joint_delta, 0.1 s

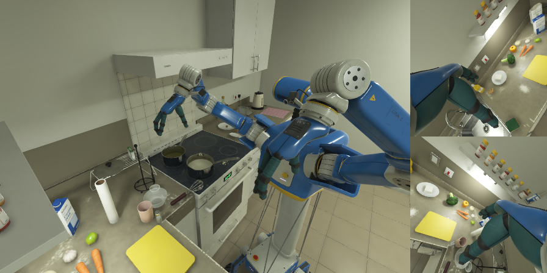R joints 113 65 -61 79 -91 98 -141, 595 -203 587, 0 0 -100, 100 0 0, 96, tips 15 -12 123, 21 106 124, 4 106 125. L joints 127 75 -77 76 100 -97 31, 552 269 636, -1 0 -100, -100 0 1, 96, tips 15 12 123, 21 -106 124, 4 -106 125. Torso joints 729. Base. Camera 849 454 910, -47 -75 -47, -84 54 -3

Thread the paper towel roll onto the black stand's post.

R501504502507502502504500 L503504501506501498503500 B537495516
